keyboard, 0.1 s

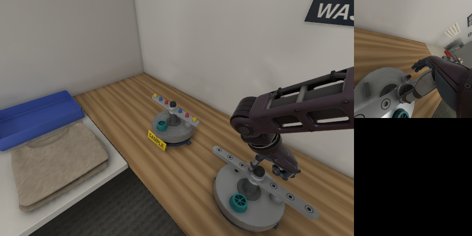R 242 372 238, 0 100 0, 98 0 -18, 72, tips 12 -4 104, 19 81 106, 5 80 106, -8 34 55, -18 33 50. Base. Camera 539, 0 63 78, 100 0 0

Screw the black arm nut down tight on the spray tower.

> d5 w3 q4 x10 index 1 1 0
